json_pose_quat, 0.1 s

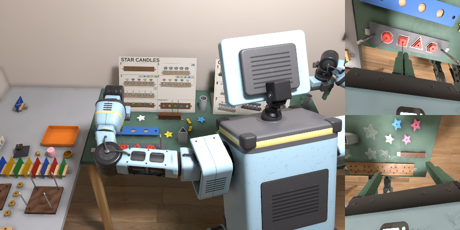R 351 -378 253, -1 0 -100, 0 -100 0, 110. L 462 516 156, 0 0 -100, -26 -97 0, 2. Base. Camera -543 535 1164, 70 -19 -68, -24 -97 1
{"right": {"position": [0.351, -0.378, 0.253], "rotation": [0.001, 1.000, -0.001, -0.004], "gripper": 0.110}, "left": {"position": [0.462, 0.516, 0.156], "rotation": [0.000, -0.992, 0.130, -0.002], "gripper": 0.002}, "base": [0.000, 0.000, 0.000]}

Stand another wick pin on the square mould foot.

{"left": {"position": [0.463, 0.516, 0.157], "rotation": [0.000, -0.992, 0.128, -0.002], "gripper": 0.000}}
